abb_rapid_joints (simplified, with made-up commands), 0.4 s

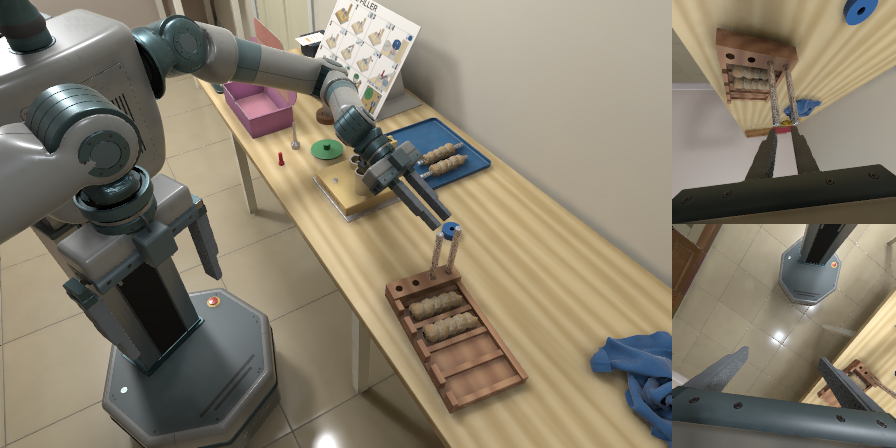R joints 111 39 -86 116 -68 98 -101, 496 -164 397, 0 0 -100, 0 100 0, 128. L joints 23 59 -30 128 22 -56 48, 655 332 216, 88 -15 -46, 17 99 0, 26. Torso joints 737. Base. Camera 857 -304 872, -41 56 -72, 83 56 -3
T_ROB_R: MoveAbsJ [110.9,39.2,-86.3,116.1,-67.9,97.7,-101.0], v10, fine, tool0;
T_ROB_R: g_MoveTo 128.0;
T_ROB_L: MoveAbsJ [22.7,59.2,-30.0,128.2,22.0,-56.2,47.7], v10, fine, tool0;
T_ROB_L: g_MoveTo 26.3;
Set_torso [736.9];
Set_base [0.0,0.0,0.0];

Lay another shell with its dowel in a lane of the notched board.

T_ROB_R: MoveAbsJ [110.8,39.2,-86.3,116.1,-68.0,97.7,-101.0], v10, fine, tool0;
T_ROB_L: MoveAbsJ [23.7,70.4,-26.8,127.6,34.9,-67.6,55.0], v300, fine, tool0;
Set_torso [737.7];
Set_base [-0.1,0.0,0.0];
